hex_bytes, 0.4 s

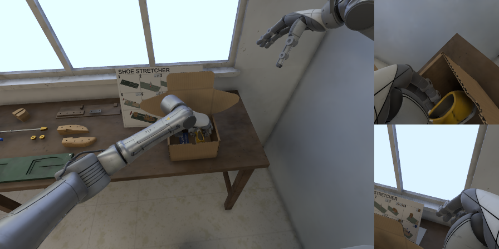R 247 273 529, -50 87 -6, -11 0 99, 104, tips 9 -10 133, 25 112 135, 6 113 135, -11 113 131. L 55 658 514, -3 98 19, -99 0 -16, 28, tips 15 -29 134, 25 -72 135, 7 -74 135, -11 -72 131. Base. Head -7 49. Camera 755, 0 75 66, 100 0 0

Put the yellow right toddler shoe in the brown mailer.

800800800800800800000800800800800800800800800800800800800882802A9E800800800DDD800800800800800800800800800800800800800800800800800
